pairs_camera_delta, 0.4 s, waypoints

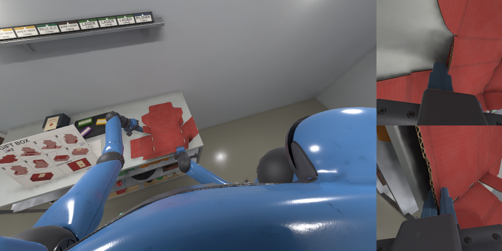R -61 161 864, -21 -19 96, -20 -95 -23, 7. L -335 34 915, 46 34 82, 83 -48 -27, 0. Base. Head -17 58. Camera 846, 0 -53 -85

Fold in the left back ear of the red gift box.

R: position x=-1 y=+0 z=+1 rotation rx=+0.3 ry=-0.3 rz=-0.4 grip=-7 | L: position x=+44 y=-7 z=+13 rotation rx=+0.7 ry=+2.3 rz=-1.3 grip=+1 | base forward=+0 left=+0 turn_left=+0.0
